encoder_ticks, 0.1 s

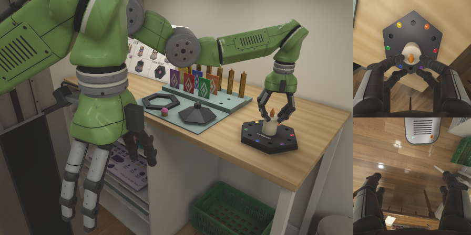R joints -11 -53 93 79 105 165 26, 362 -140 225, 0 0 -100, 0 100 0, 126, tips 18 -74 147, 18 74 147, -18 74 147, -18 -74 147. L joints 32 19 28 55 134 127 -62, 510 466 98, -1 1 -100, 97 26 -1, 30, tips 18 22 147, 18 -24 146, -18 -18 146, -18 18 146. Torso joints 836. Base. Camera 586 -384 501, -40 79 -46, 89 45 1
1918,1444,3103,2943,3239,3926,2346,126,18,-74,147,18,74,147,-18,74,147,-18,-74,147,2408,2260,2369,2670,3571,3498,1342,30,18,22,147,18,-24,146,-18,-18,146,-18,18,146,836,0,0,2048

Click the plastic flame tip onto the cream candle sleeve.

1917,1446,3102,2941,3239,3926,2346,126,18,-74,147,18,74,147,-18,74,147,-18,-74,147,2409,2262,2366,2669,3575,3494,1344,23,18,19,147,18,-21,147,-18,-18,146,-18,18,146,836,0,0,2048
